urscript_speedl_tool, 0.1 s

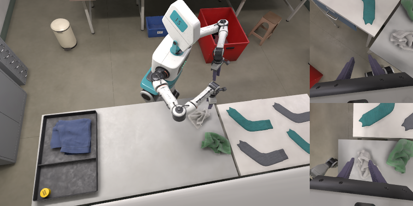R 508 1261 644, 21 98 1, 4 0 -100, 56. L 601 1250 898, 24 95 -19, -61 0 -79, 55. Base. Camera 1429, 6 89 45, 100 -7 0

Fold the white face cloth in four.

speedl(in_tool([0.000, 0.000, 0.000, 0.00, 0.00, 0.00]), a=5) # right
rq_move(144) # right
speedl(in_tool([0.000, 0.000, 0.000, 0.00, 0.00, 0.00]), a=5) # left
rq_move(145) # left
set_base([0.029, -0.001, -0.56])
